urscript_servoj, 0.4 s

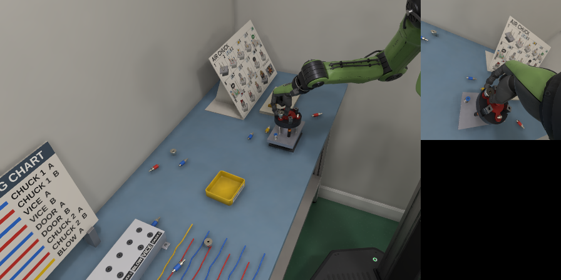R joints -16 36 124 -90 72, 371 -365 152, 2 2 -100, 56 -83 0, 2, tips 2 35 124, 27 58 125, 7 45 74, -10 41 67. Torso joints 891. Base. Camera 613 637 898, 2 -76 -65, -100 3 -7
servoj([-0.2746, 0.6260, 2.1615, -1.5666, 1.2572])
rq_move(250)
set_thumb([0.002, 0.035, 0.124])
set_index([0.027, 0.058, 0.125])
set_middle([0.007, 0.045, 0.074])
set_ring([-0.010, 0.041, 0.067])
set_torso([0.891])
set_base([0.000, 0.000, 0.0000])

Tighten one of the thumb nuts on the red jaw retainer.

servoj([-0.2743, 0.6258, 2.1604, -1.5658, 1.2571])
rq_move(255)
set_thumb([0.016, 0.040, 0.122])
set_index([0.018, 0.055, 0.123])
set_base([0.000, 0.000, -0.0002])
